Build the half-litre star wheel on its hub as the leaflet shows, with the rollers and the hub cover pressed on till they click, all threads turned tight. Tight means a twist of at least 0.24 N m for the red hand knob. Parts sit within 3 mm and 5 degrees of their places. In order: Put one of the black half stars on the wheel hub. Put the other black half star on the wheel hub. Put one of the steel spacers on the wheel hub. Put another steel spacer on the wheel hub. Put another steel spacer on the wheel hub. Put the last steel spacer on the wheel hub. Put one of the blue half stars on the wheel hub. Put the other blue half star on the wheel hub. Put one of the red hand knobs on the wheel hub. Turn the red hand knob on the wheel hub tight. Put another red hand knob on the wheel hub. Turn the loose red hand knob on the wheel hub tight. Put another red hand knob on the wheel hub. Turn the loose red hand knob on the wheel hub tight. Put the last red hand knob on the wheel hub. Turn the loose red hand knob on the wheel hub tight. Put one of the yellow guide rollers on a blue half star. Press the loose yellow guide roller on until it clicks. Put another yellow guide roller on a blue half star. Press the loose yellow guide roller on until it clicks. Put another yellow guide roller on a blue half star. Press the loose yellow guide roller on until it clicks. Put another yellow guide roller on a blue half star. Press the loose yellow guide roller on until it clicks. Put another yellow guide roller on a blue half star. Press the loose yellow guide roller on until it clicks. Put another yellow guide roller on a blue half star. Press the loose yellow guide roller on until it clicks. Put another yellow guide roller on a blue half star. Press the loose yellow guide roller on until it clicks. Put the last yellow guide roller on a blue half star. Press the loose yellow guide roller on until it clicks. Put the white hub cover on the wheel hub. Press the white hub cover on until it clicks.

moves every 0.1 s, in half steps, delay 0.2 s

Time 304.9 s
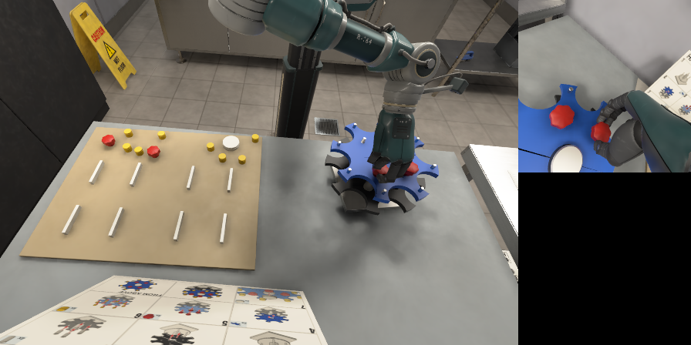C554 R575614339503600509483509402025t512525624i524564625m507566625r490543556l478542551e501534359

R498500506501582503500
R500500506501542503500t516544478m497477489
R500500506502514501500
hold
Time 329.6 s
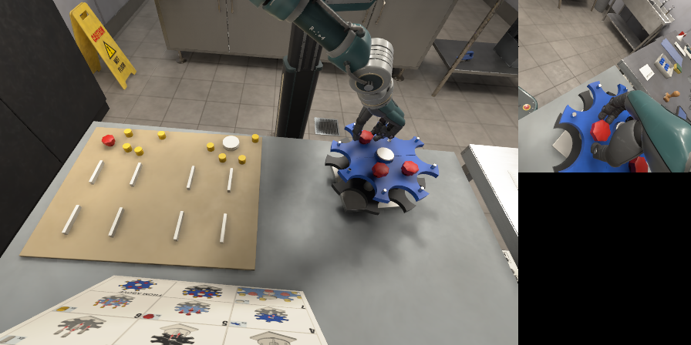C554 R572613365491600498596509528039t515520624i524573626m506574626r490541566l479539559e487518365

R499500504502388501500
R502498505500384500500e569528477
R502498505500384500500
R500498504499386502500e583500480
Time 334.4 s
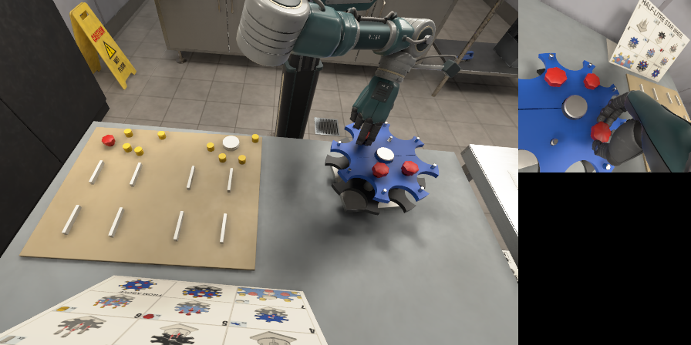C554 R572613364505600507448509415027t515524624i524565625m507567625r490543556l478542551e508546358

R501498503500470500500t500499500i500501500m500501500
R502500501500446500500t499499500i500502500m500502500
R504500501500416500500t499499500i500502500m500502500e444462506
R504500501502394501500t499498500i500503500m500503500
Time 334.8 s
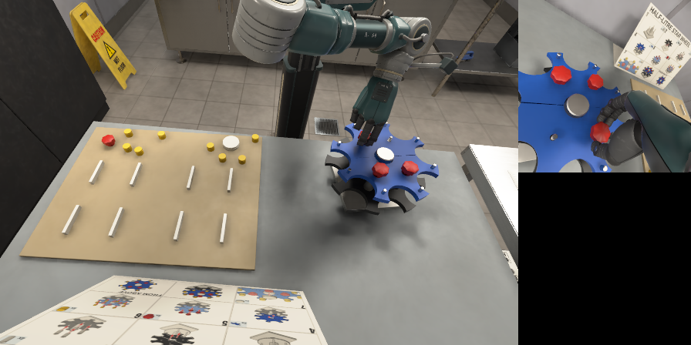C554 R572613364504600508461509408030t515522625i525567626m506568625r490543556l478542551e506544358

R501500503502384501500t499496500i500506500m500505500r500499502l500499502e415450521
R501502503500382500500t500497499i499505500r500499504l500499503
R503500503500382500500t500499500r500497505l501497504e423456528
R504498506500384500500t500501500r500499506l501499505
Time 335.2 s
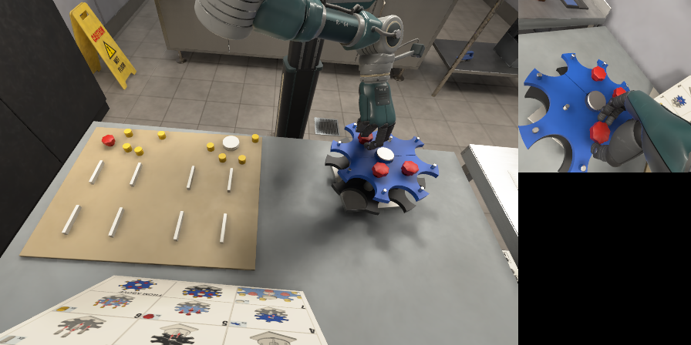C554 R572613364497600509533510406038t515519625i525571625m507572625r490542557l478541552e493536361

R505498504500394500500e472436517
R503500503502404501500r500501503l500500503
R503500503502416501500t500501500r500500502e542404503
R504498501501436498500r500500502l500500502
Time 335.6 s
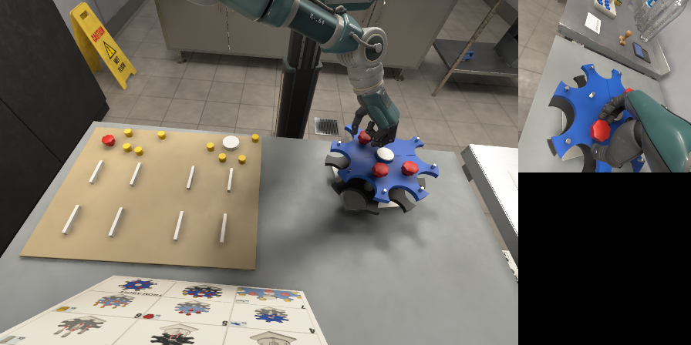C554 R572613365491600504590510457039t515519624i524573626m507574625r490541564l478539557e482526365

R503496499501452498500e532454501
R501498503500456500500r500500501l501500501e494512498
R500500504500456500500e465562495
R502500507500452500500e459590495
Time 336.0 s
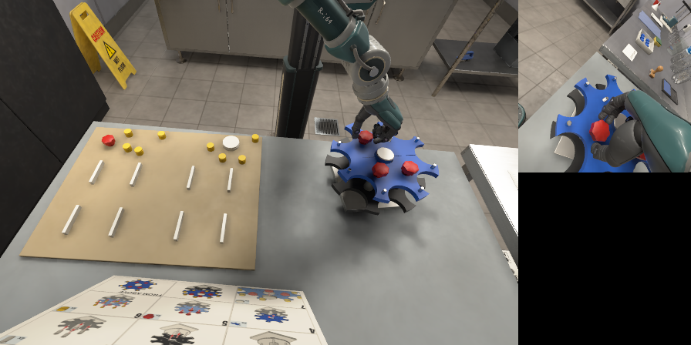C554 R573613364491600500600509500039t515520624i524573626m507574625r490541566l478539559e490511366

R502500507502436501500e465612495
R502500507502416501500e488610493
R500500504500400500500
R500498504500390500500e553540480
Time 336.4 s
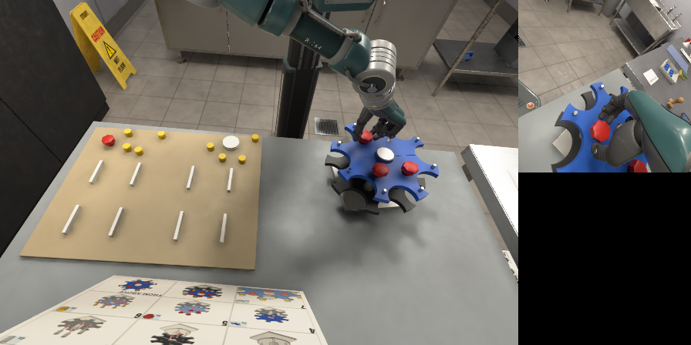C554 R572613365491600496588509546039t515520624i524573626m507574625r490540566l479539559e483532364

R500498504500384500500
R500500504500382500500e577512478
R499502504499380502500
R497500501499380502500e583496485
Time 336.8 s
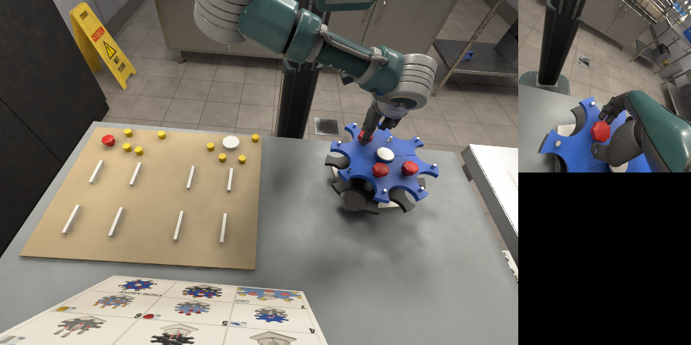C554 R572613365497600492538509592039t515520624i524573626m507574625r490540566l479539559e491538361

R497500501499386502500
R497498501497394501500e569476492
R497500501497418501500
R500498500499458502500
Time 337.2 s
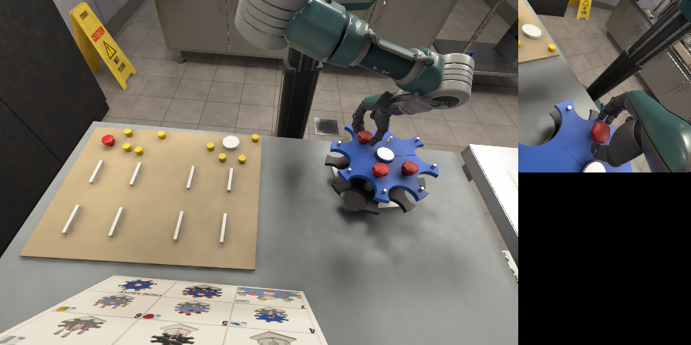C554 R572613365504600493458508590039t515520624i524573626m507574625r490540566l479539559e507539358

hold
R500500500
hold
hold
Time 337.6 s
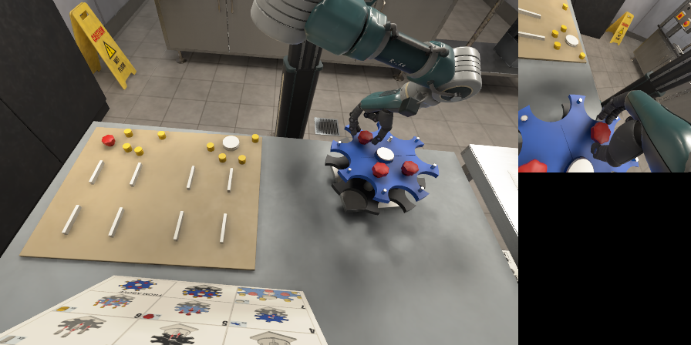C554 R572613365506600494435509575039t515520624i524573626m507574625r490540566l479539559e514536358

R503500503t500503500i500497500m500497500
R503500503t500505500i500495500m500495500
R503500503t500505500i500494500m500495500
Rt500501500i500494500m500495500
R503500503497502501500t500499500i500494500m500495500
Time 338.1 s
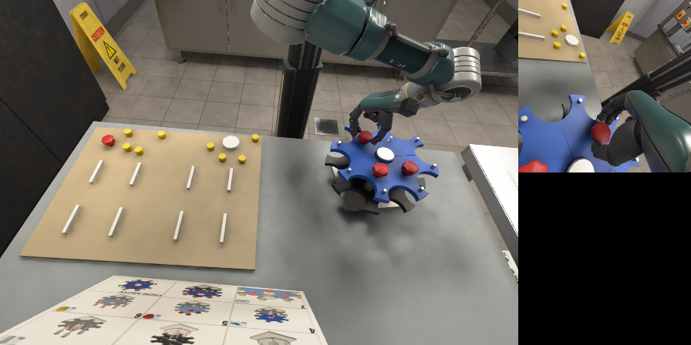C554 R572613365506600494435509576032t515522625i524570626m507570625r490540566l479539559e514536358

R501500503497508501500t500505499i500498499m500498499
R503500503500526500500t501515497i499495498m499496498r500500498l500500498e490498498
R504500501501548498500t502523494i498492497m499492496r500500497
R503500503500578500500t503525493i498490497m499490496l501500497
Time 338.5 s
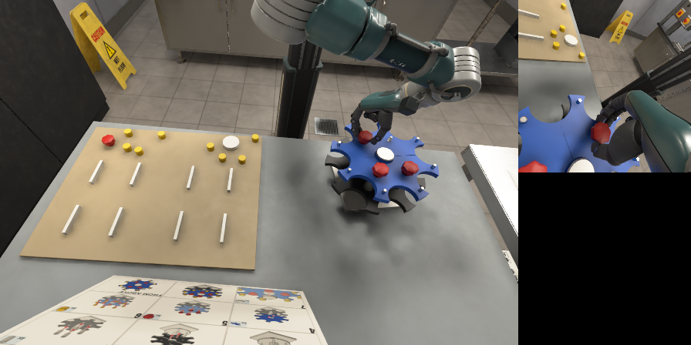C554 R572613365505600492437509577030t515522625i524566626m507567626r490540566l479539559e514536358

R505500504500602500500i498488497m500489496r500500497e436506505
R505500504501614498500r500500497l501501497
R505498504499616497500r500500497e420498514
R506500502498616499500t502523493r500500497l500500498
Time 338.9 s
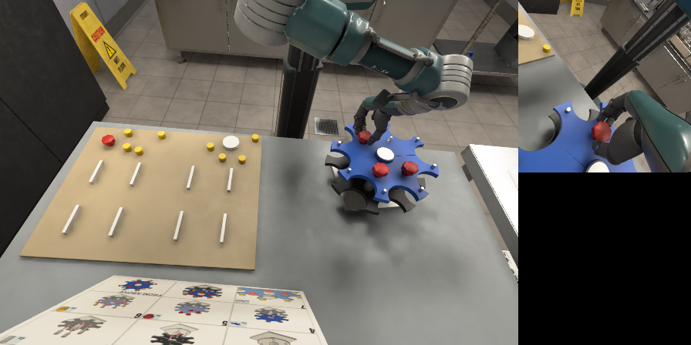C554 R572614365501600491483509598027t515525624i524566625m506568625r490540563l479539557e506537358

R504500500500614500500r500500497l500500498e425486523
R504500500498610499500
R505500498498606499500e445462522
R503500497499592497500r499501498l500501499e473446515
